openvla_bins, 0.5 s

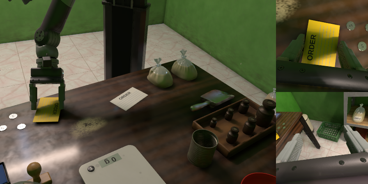R -511 -395 1101, -49 74 -46, -85 -28 45, 94. L -292 46 844, 2 100 -5, -99 2 -13, 76. Camera 568, 6 -82 -58

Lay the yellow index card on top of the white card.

128 128 128 128 128 128 255 128 121 124 128 128 128 203
